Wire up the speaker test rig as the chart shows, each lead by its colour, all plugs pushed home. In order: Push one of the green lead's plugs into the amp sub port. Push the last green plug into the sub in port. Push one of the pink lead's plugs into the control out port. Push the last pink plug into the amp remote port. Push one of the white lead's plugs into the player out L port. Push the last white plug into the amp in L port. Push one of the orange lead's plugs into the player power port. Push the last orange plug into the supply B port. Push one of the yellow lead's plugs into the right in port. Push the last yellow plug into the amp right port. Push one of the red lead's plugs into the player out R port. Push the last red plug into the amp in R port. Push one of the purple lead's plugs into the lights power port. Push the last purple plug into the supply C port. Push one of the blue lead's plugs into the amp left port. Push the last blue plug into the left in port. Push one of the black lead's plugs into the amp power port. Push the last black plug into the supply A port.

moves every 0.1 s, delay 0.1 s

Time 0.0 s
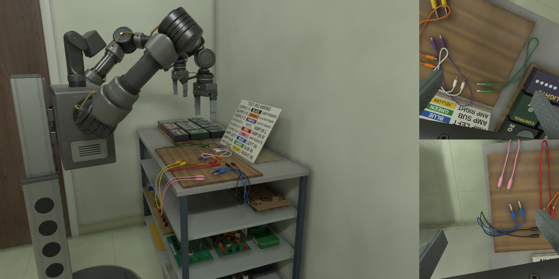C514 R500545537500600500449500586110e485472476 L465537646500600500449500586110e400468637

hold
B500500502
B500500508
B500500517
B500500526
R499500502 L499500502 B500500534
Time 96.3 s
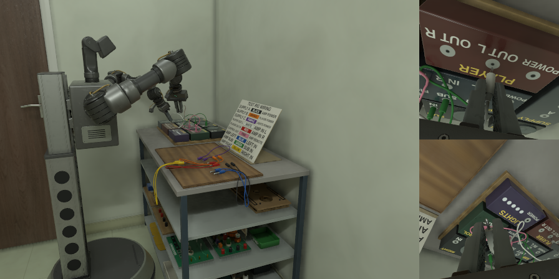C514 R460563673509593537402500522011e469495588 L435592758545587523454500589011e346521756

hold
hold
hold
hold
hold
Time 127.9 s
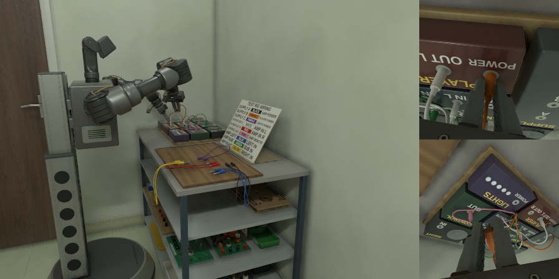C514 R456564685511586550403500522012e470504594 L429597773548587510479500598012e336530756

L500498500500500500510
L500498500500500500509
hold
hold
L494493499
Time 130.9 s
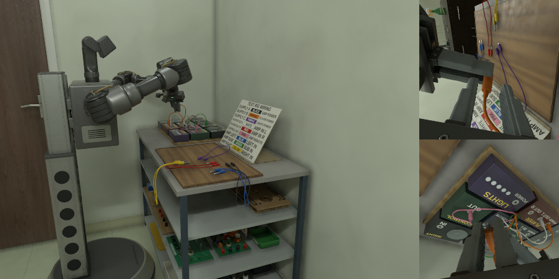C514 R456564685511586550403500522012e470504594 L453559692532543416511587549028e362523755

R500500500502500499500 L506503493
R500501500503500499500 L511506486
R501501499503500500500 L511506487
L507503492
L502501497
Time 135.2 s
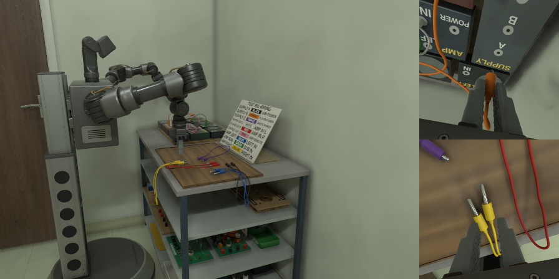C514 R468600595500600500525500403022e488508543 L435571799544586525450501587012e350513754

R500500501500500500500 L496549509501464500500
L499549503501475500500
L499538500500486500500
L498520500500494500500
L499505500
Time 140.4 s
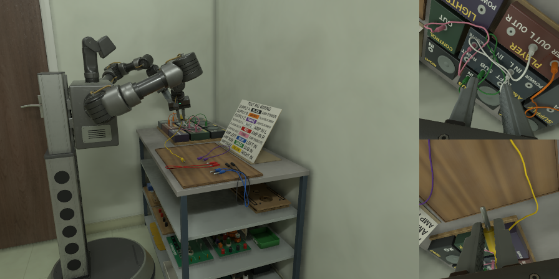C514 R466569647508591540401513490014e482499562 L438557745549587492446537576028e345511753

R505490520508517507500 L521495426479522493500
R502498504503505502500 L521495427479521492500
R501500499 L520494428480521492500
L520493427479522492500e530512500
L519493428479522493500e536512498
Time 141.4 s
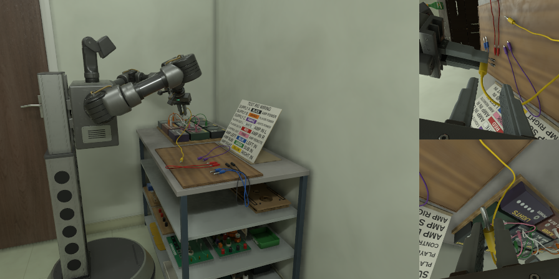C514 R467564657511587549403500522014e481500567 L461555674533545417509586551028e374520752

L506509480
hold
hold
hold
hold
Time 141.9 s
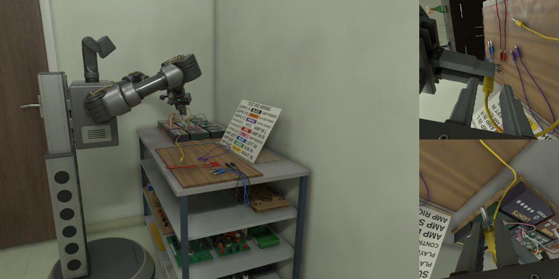C514 R467564657511587549403500522014e481500567 L464558664532543416511587549028e382523750

R501500500501500499500 L506503493
L511506488
L511506488
L508504492500500499500
hold
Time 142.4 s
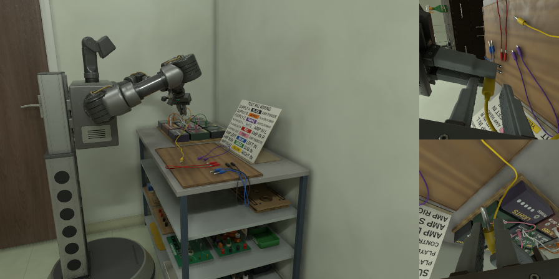C514 R467564657511586549403500522014e481500567 L468560661532543416511587548028e386524748

hold
hold
L500500500500500500491
hold
hold
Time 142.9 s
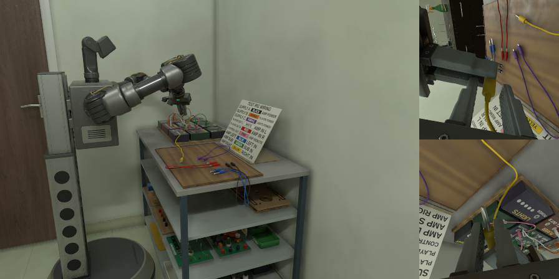C514 R467564658511586549403500522014e481500567 L469561660533543416512587548028e387525748

hold
L499500500500500500481
hold
hold
hold
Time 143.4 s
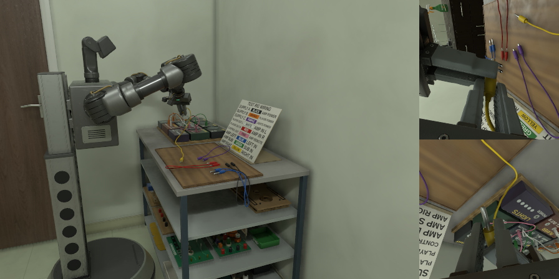C514 R467564658511586549402500522014e481500567 L469561660533543416512587548014e387525748

hold
hold
hold
R500499500500500500514
hold
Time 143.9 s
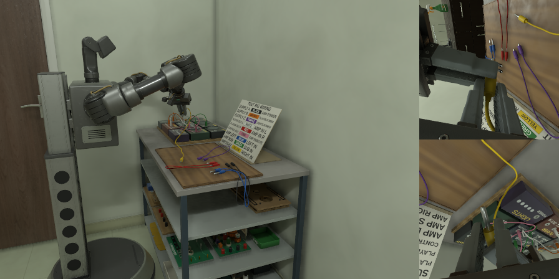C514 R467564658511586549402500522014e481500567 L469561660533543416512587548014e387525748

hold
R500500500
R499494494 L502495506e498494500
R497483484499500500500 L505488518
R496490470495498501500 L505486520
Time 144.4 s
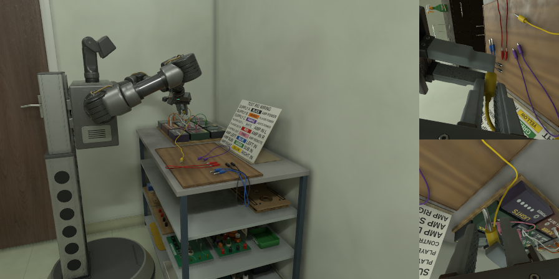C514 R467562656511586549402500522028e481499566 L469560662532543416511587548014e387524748

R497519457489496502500 L502493511
R500544449484495503497
R501553447482494503500e506510488
R501552447481494503500e503504491 L501500499
R500550447482494503500e504509493
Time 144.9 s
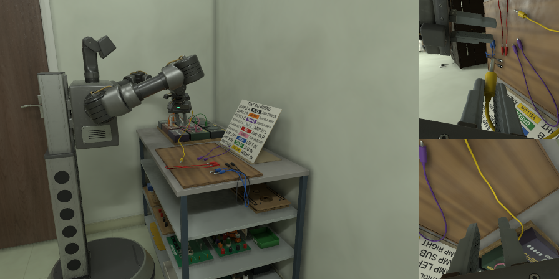C514 R467577633506596529401502514025e484501557 L470557666533543416511587548014e385522749

R499549448482495503500e507517496
R500551447482495503500e505513500
R501539458486495503500e502507502 L501500500
R500519478492497501500
hold
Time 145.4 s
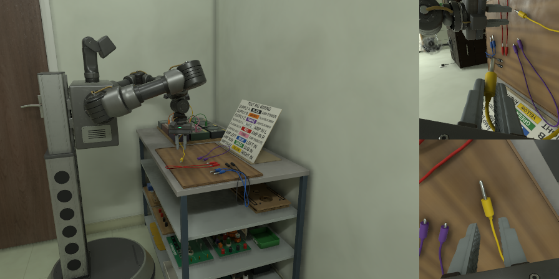C514 R468600608500600501400500504025e487506555 L470557666533543416511587548014e385522748

hold
hold
hold
R501513494
R500525490500499501500
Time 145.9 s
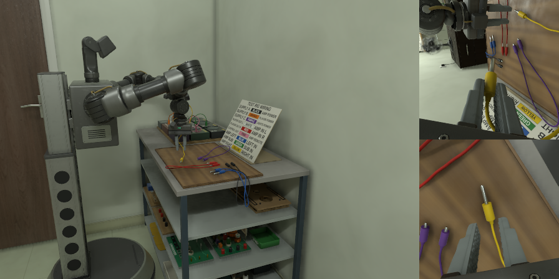C514 R468601608501600500400501504025e486506556 L470557666533543416512587548014e385522748

R499528490
R500523494
R500517497
R499513499
R499507500
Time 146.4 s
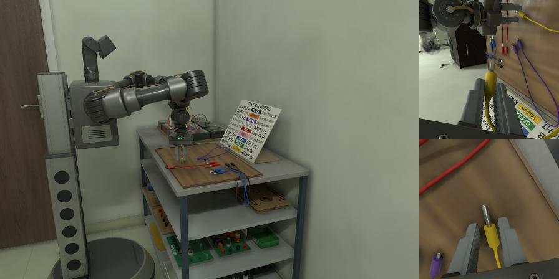C514 R468613604500600500400500503025e489516554 L470557666533543416512587548014e385522748

R500503500
hold
R500500500501500500495
hold
R500500500500500500500
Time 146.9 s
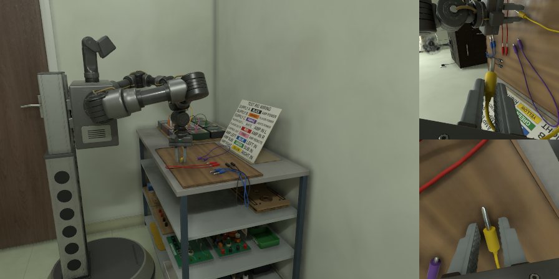C514 R468614604500600500400500503024e490517554 L470557666533543416512587548014e385522748

hold
hold
R500499500500500500480
hold
hold
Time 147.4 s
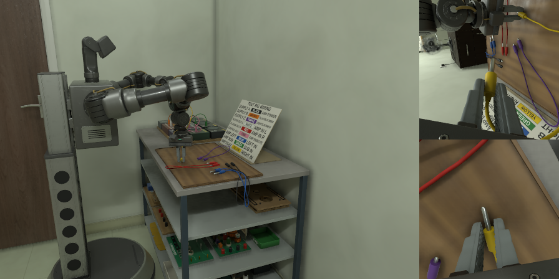C514 R468614604500600500400500503014e490517554 L470557666533543416512587548014e385522748

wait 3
R500480501e496482497 L519504520518497497500
R500460504501501500500e492467494 L537508542536494494500
R500449515505502499500e490462493 L545506553545493493500
R499449527509503498500 L545505554547492493500
R500450537513504497500 L546504556545491493500e529450454
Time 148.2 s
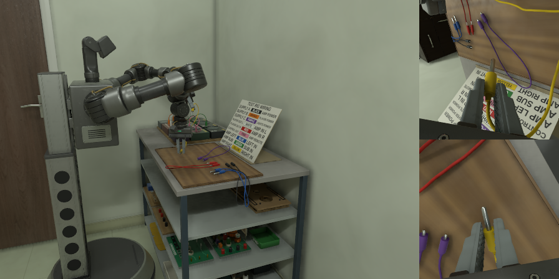C514 R468601607501600503400500505013e487507552 L482560681540570440512561579014e391506741

R501452543514505497500 L546502559542491493500e530462453
R501453547515505497500 L546501558532489495500e530480459
R499457549515505497500 L544502553520488497500
R496467555516505498500 L538513545510487499500e531518481
R496476561516505498500 L531527537504486500500
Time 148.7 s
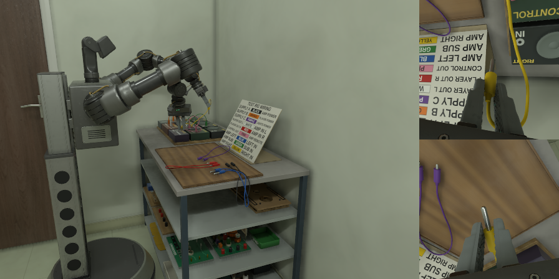C514 R467576629506596527401503514013e482495554 L504561709550587498498504600014e408492721

R501478563516505498500 L518542523501488500500
R506477557515505498500e495500523 L507549510501491499500
R504483535510503499500 L501549502501494499500
R501493512 L499543500500496499500
L499528499
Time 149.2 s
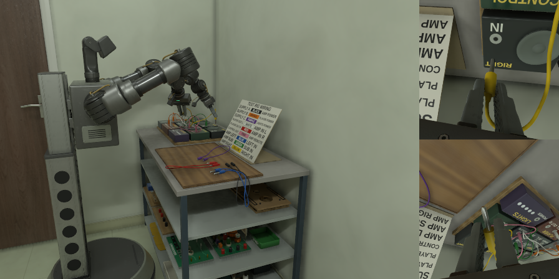C514 R467564657511587549402500522013e479494566 L512581720549587510480500598014e418507720

L500510499
L500501500
hold
hold
hold
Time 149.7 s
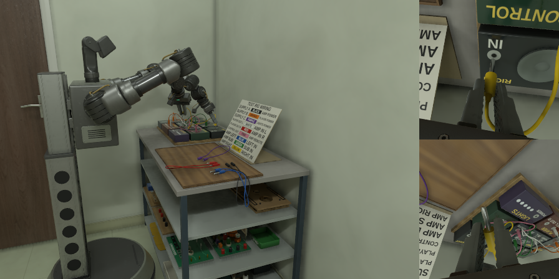C514 R467564657511586550402500522013e479494566 L512588720549586511479500598014e418511721

hold
hold
L499501500
L499504500500500501500
L500508500
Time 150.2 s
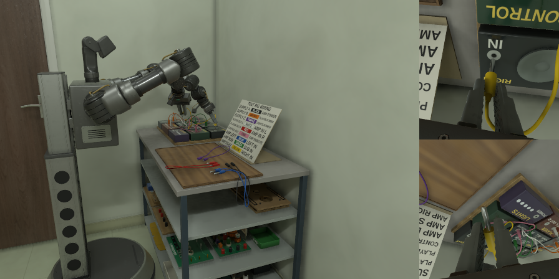C514 R467564657511586550402500522013e479494566 L512588720549586511479500598014e418511721

L500510500e502502498
L500514500
L500517500
L500519500
L500521500
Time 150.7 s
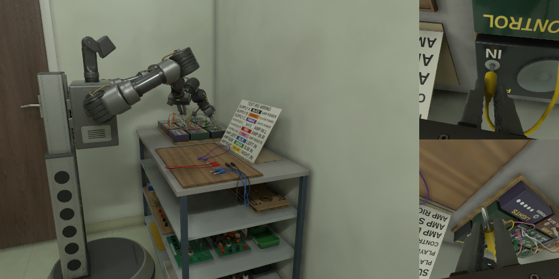C514 R467564657511586550402500522013e479494566 L512594720549587511478500598014e420514720

L500520500
L500516501
hold
L500510501
L500504501
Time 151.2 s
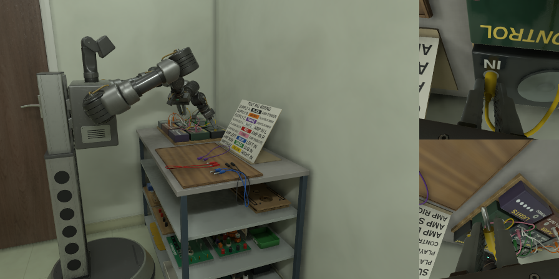C514 R467564657511586550402500522013e479494566 L512597720550586511478500598014e420517721

L500499501
L500497500
hold
hold
hold
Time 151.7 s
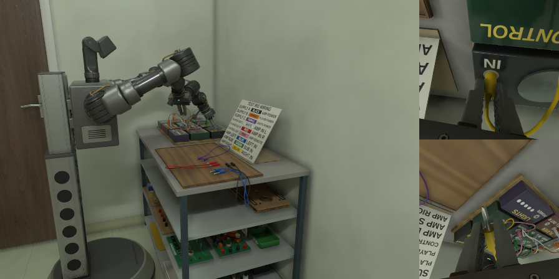C514 R467564657511586550402500522013e479494566 L512597720548587510479500598014e420516721

L500497500500500499510
L500497500500500499508
hold
hold
L497499500
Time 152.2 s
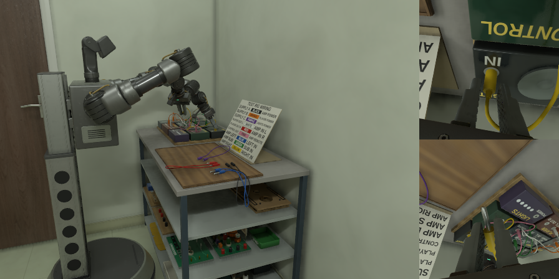C514 R467564657511586550402500522013e479494566 L512596720549586510479500598022e420516721

L489487498
L480471496e483474510
L474460495
R499499499 L473455495500500501505
L474448495500501501500
